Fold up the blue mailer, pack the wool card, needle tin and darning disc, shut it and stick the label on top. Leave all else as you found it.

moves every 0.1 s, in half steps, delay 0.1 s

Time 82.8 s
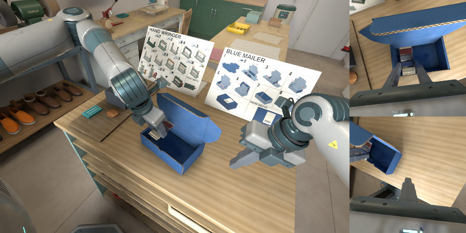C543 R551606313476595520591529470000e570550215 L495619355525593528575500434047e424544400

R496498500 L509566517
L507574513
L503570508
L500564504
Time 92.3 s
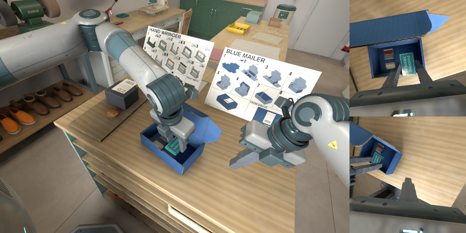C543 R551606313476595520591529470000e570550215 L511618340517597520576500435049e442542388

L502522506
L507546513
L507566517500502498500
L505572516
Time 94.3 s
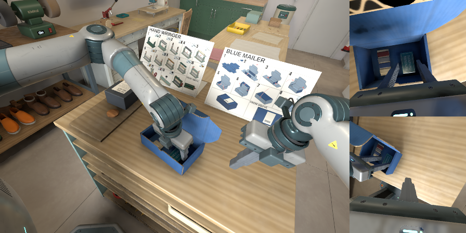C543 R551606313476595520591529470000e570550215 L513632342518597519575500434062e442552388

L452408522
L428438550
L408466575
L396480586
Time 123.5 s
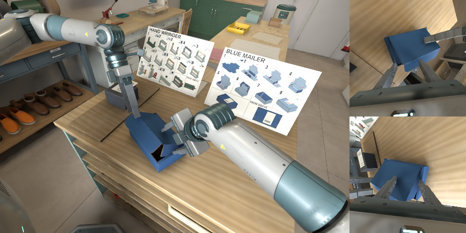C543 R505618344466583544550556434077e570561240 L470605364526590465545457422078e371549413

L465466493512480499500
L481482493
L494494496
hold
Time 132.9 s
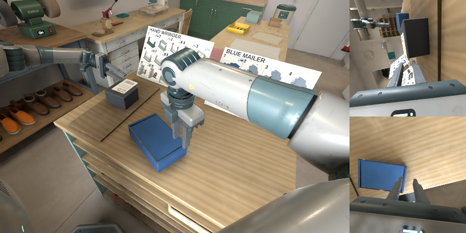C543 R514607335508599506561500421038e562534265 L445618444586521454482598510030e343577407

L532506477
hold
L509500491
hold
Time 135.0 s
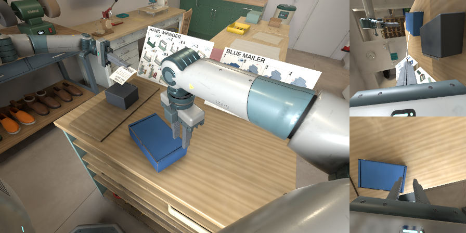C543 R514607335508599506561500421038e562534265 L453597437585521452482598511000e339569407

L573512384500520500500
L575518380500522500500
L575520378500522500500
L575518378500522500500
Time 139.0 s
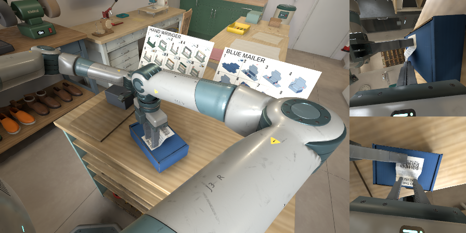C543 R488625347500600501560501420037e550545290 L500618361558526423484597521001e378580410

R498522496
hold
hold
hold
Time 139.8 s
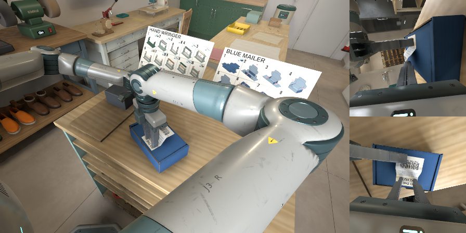C543 R488625347501600501560500420037e550545291 L500618361558526423485597521000e378581410

hold
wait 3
L502500498500500500512
hold
hold
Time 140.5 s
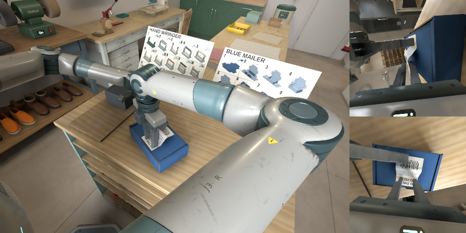C543 R488625347501600501560500420037e550545291 L500618360558526423485597521012e378581410

L500498502
L498498504502500502500
L491496519509498507500
L485494533517498513500
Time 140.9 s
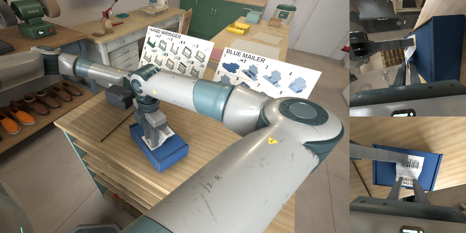C543 R488625347501600501560500420037e550545291 L500618361558527423484596521012e378581410

L479492544521500516500
L479494544521500516500
L484498531515500513500
hold
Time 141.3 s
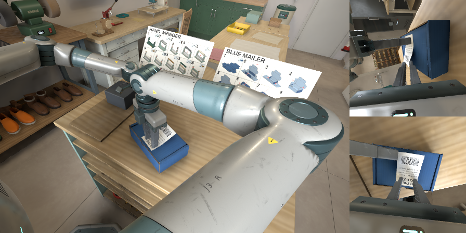C543 R488625347501600501560500420037e550545291 L497617368556540427476592532012e377572412

hold
L500498500
hold
hold
L493498485
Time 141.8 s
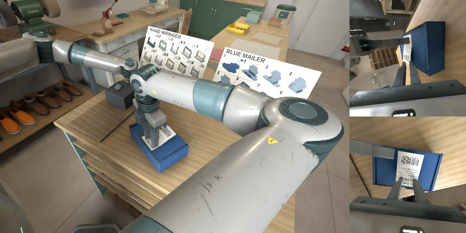C543 R488625347501600501560500420037e550545291 L496617369555543428474591534012e376569413

L479494462
L477496436
L486500417
L498508420
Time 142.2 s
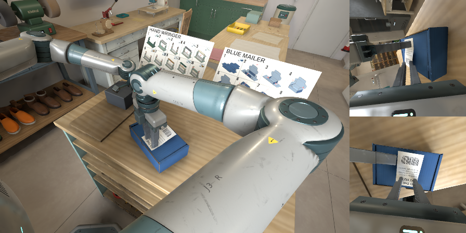C543 R488625347501600501560500420037e550545291 L493617362555543428474590534012e373568413

L505514435
L505522458
L500530476
L508526495
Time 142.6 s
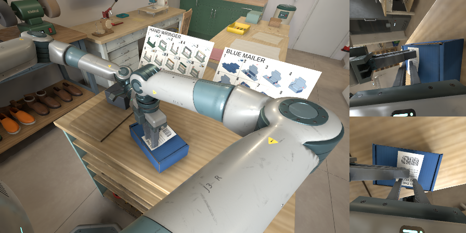C543 R488625347501600501560500420037e550545291 L494619353555543428474590534012e375569413

L521516512
L538512525
L553508536
L561510541e552504496
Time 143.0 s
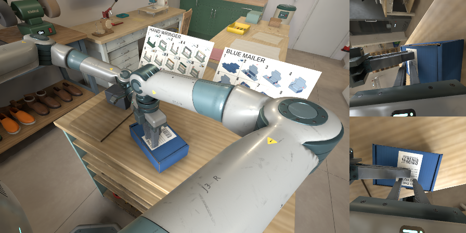C543 R488625347502600502560500420037e550545290 L495621353554542427475591533011e377571412

L562510543e550506494
R491518491 L551510538e542504495
R483512485 L536510527e528504496
R481492481 L519494515e510488501
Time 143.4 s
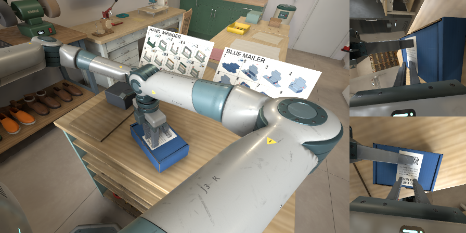C543 R488625347502600502560500420038e550545291 L503620358554541426475591533010e384572411

R481464481 L511466507
R489452489 L502456500
R496456494 L498458494
hold
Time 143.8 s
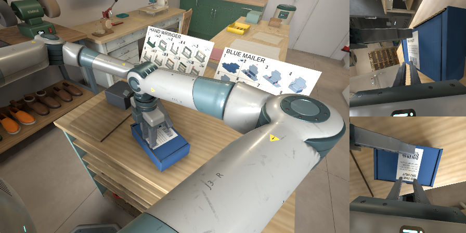C543 R486622346500600501561500420038e550543290 L505617361555542428474591533012e385569412

hold
hold
hold
hold
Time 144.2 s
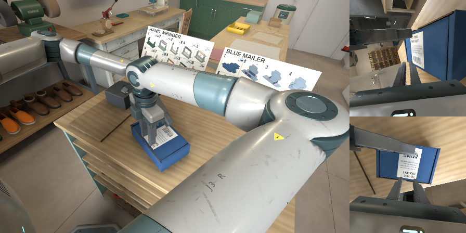C543 R485619345500600500561501420038e550541290 L505615360555543428474591534012e384567412

hold
R498498496
hold
hold
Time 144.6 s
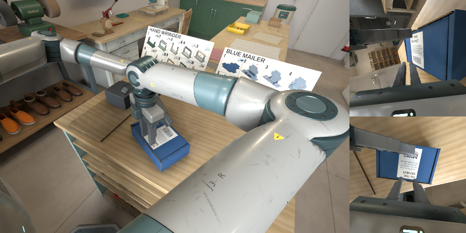C543 R485619345500600500560501420038e550541290 L505615360555542428474591534012e384567412

R500494498500500500512 L498492500500500500538
R502468494 L497462508
R505440490 L494430523
R518422473 L488422557
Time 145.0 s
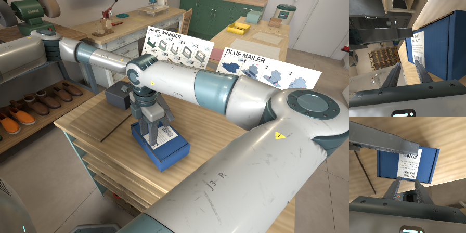C543 R485616345500600500560500420050e550541290 L504612361555542428474591533050e384566412

R535422455 L481432592
R548428442 L477448618
R555434436e538462419 L476454628
R559434431 L474456630
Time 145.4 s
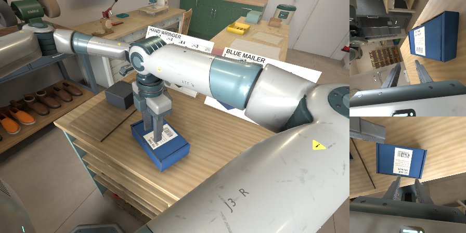C543 R491604338500600501560501420050e553534282 L501601377555542428474591534050e381561413

R557436431 L474456628
R551442438 L475458616
R542452449 L480464600500498500500
R527468466 L487476565
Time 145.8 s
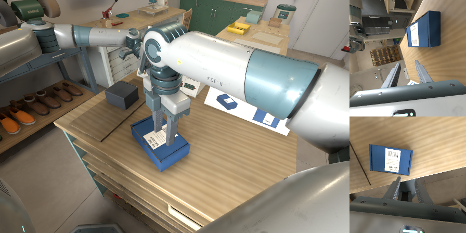C543 R501594328500600501560501420050e559528267 L497594398555542428474591533050e381559413

L493488533
hold
hold
hold
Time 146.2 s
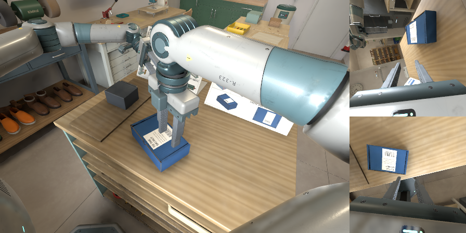C543 R503591325500600500561501420050e561526262 L496592404556542428474591533050e382558413

hold
hold
hold
hold
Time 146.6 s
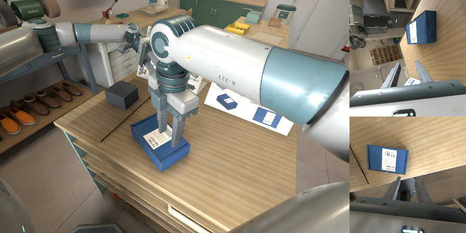C543 R503591325500600500560500420050e561526262 L496592404556542428474591533050e382558413

hold
hold
hold
hold
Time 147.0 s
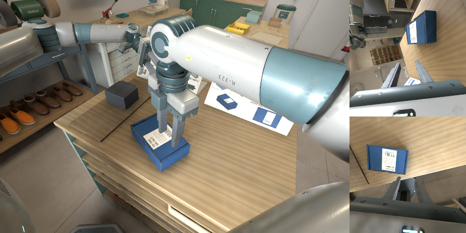C543 R503591325500600500560500420050e561526262 L496592404556542428474591533050e382558413

done
